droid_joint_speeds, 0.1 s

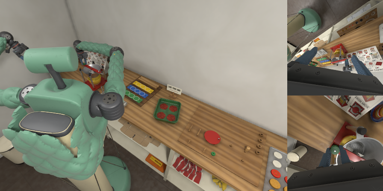R joints 94 -10 -98 61 -82 84 53, 806 350 220, -1 0 -100, 29 -96 0, 27. L joints 111 99 -89 111 117 -98 -55, 519 640 423, 12 -41 -90, 96 29 0, 110. Torso joints 761. Base. Camera -454 -516 1098, 70 13 -70, 17 -99 -1

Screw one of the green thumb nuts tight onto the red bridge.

[-0.01, 0.00, 0.01, 0.00, -0.01, 0.01, -0.32, 0.81, 0.00, 0.00, 0.00, 0.00, 0.00, 0.00, 0.00, 0.00, 0.000, 0.000, 0.000, 0.00]
